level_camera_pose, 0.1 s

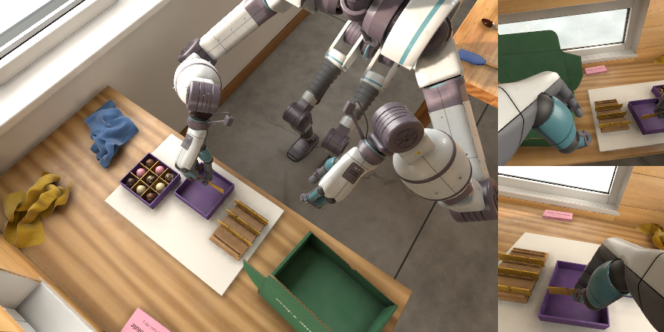R -129 966 454, 28 93 -25, -73 4 -68, 0, tips 21 46 153, 25 63 154, 9 56 79. L 157 806 354, -38 91 19, 44 0 90, 18, tips 21 -31 153, 23 -84 155, 9 -54 93. Base. Camera 1038, 0 89 46, 100 0 0
R468741364528593475427504432000t500500500i500500500m500500500 L539701339462591519544500590018t500500500i500500500m500500500 B500500500

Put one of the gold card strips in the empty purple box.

R468743364531591473427505432001t502512496i500496499 L539701339462591519544500590017i500499500
